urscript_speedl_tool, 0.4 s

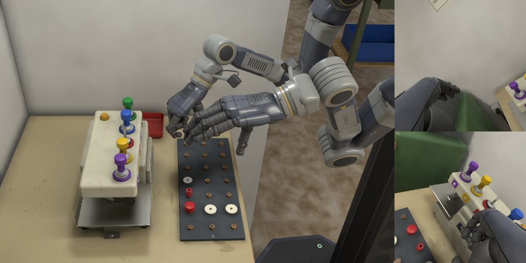R 0 717 899, 5 99 -9, -84 0 -54, 18, tips 17 24 107, 17 70 108, 6 43 74, -10 40 66, -21 39 59. L 55 523 641, -47 88 -7, 87 47 13, 96, tips 15 12 123, 21 -106 124, 4 -106 125, -13 -107 122, -28 -104 102. Base. Camera 1661, 2 62 79, 100 -4 0

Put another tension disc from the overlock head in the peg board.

speedl(in_tool([-0.020, 0.110, -0.162, 0.00, 0.00, 0.00]), a=5) # right
rq_move(208) # right
set_thumb([0.000, 0.000, 0.000]) # right
set_index([0.000, 0.000, 0.000]) # right
set_middle([0.000, 0.000, 0.000]) # right
set_ring([0.000, 0.000, 0.000]) # right
set_little([0.000, 0.000, 0.000]) # right
speedl(in_tool([0.000, -0.001, 0.001, 0.00, 0.00, 0.00]), a=5) # left
rq_move(0) # left
set_thumb([0.000, 0.000, 0.000]) # left
set_index([0.000, 0.000, 0.000]) # left
set_middle([0.000, 0.000, 0.000]) # left
set_ring([0.000, 0.000, 0.000]) # left
set_little([0.000, 0.000, 0.000]) # left
set_base([0.000, 0.000, 0.000])
